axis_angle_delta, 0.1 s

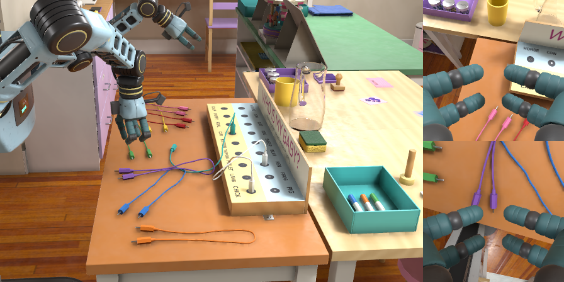R 387 -19 104, 0 1 -100, 35 -94 -1, 19, tips 19 -17 109, 19 17 109, -19 17 109, -19 -17 109. L 591 481 237, 75 15 -64, 20 -98 0, 18, tips 19 17 109, 19 -17 109, -19 -17 109, -19 17 109. Base. Camera 461 -1283 696, 9 90 -42, 100 -9 2

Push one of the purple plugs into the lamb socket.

right position: 1.3 0.4 -4.5; rotation: 0.70 0.25 -0.67 5.2; gripper: 1.2; thumb: 0.0 0.2 -0.1; index: 0.0 -0.2 -0.1; middle: 0.0 -0.2 -0.1; ring: 0.0 0.2 -0.1
left position: 0.0 0.0 0.0; thumb: 0.0 0.0 0.0; index: 0.0 0.0 0.0; middle: 0.0 0.0 0.0; ring: 0.0 0.0 0.0
base: 0.0 0.0 0.0
